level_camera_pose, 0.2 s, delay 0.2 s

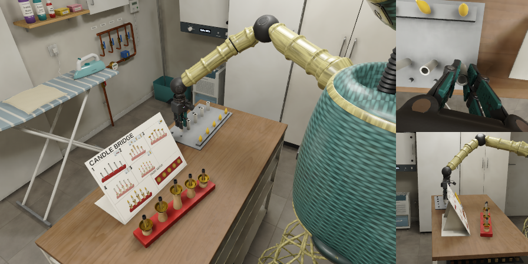R -103 846 1211, 0 100 1, -69 0 -72, 17. Base. Camera 947, -1 60 80, 100 1 0
R474711553500600501431500428017 B500500500

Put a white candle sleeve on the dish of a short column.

R483696537501600501431501428000
